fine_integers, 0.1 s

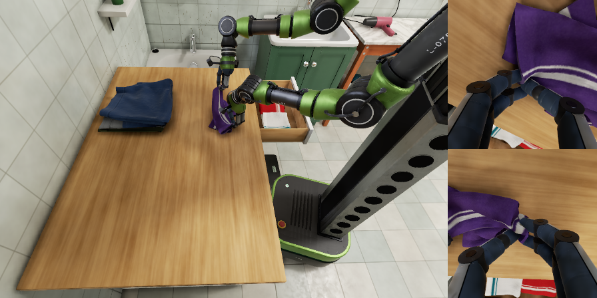R 611 -120 937, 17 2 -98, 49 -87 7, 0, tips 0 -10 145, 12 4 146, -12 3 146. L 511 12 860, 0 0 -100, 78 -63 0, 0, tips 0 6 144, 12 -4 146, -12 1 144. Base. Camera 380 705 1564, 15 -60 -78, -96 -28 3
61050,-11967,93695,30029,7882,2712,0,0,-1029,14541,1151,434,14646,-1151,347,14632,51132,1179,86025,28355,13478,-56,0,0,643,14399,1152,-376,14645,-1152,106,14419,0,0,0

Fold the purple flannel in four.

61074,-11974,93669,30019,7895,2705,0,0,1421,13176,1152,-1394,13694,-1152,-1390,13741,51101,1202,86141,28377,13482,-79,0,0,-1445,13209,1151,1439,13645,-1151,1296,13800,-21,-12,-4
